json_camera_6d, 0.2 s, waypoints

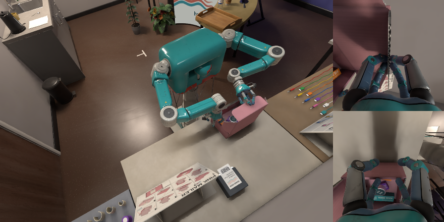R 318 66 1062, 14 56 82, 27 -81 51, 55, tips 0 -35 123, 35 0 123, 0 34 122, -36 0 123. L 490 -41 922, 30 87 -40, 67 -49 -56, 8, tips 0 11 122, 10 0 123, 0 -10 123, -12 0 122. Base. Camera 1035, -11 -56 -82
{"right": {"position": [0.318, 0.066, 1.062], "rotation": [-0.952, -0.155, 0.264, 0.274, -0.814, 0.512], "gripper": 0.055, "thumb": [0.000, -0.035, 0.123], "index": [0.035, 0.000, 0.123], "middle": [0.000, 0.034, 0.122], "ring": [-0.036, 0.000, 0.123]}, "left": {"position": [0.490, -0.041, 0.922], "rotation": [0.679, 0.099, 0.727, 0.669, -0.491, -0.558], "gripper": 0.008, "thumb": [0.000, 0.011, 0.122], "index": [0.010, 0.000, 0.123], "middle": [0.000, -0.010, 0.123], "ring": [-0.012, 0.000, 0.122]}, "base": [0.000, 0.000, 0.000]}

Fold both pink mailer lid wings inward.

{"right": {"position": [0.317, 0.068, 1.067], "rotation": [-0.954, -0.167, 0.248, 0.276, -0.811, 0.516], "gripper": 0.075, "thumb": [0.000, -0.035, 0.123], "index": [0.035, 0.000, 0.123], "middle": [0.000, 0.053, 0.124], "ring": [-0.049, 0.000, 0.125]}, "left": {"position": [0.485, -0.055, 0.915], "rotation": [0.601, -0.028, 0.799, 0.743, -0.351, -0.571], "gripper": 0.047, "thumb": [0.000, 0.036, 0.122], "index": [0.033, 0.000, 0.122], "middle": [0.000, -0.033, 0.122], "ring": [-0.033, 0.000, 0.122]}, "base": [0.000, 0.000, 0.000]}
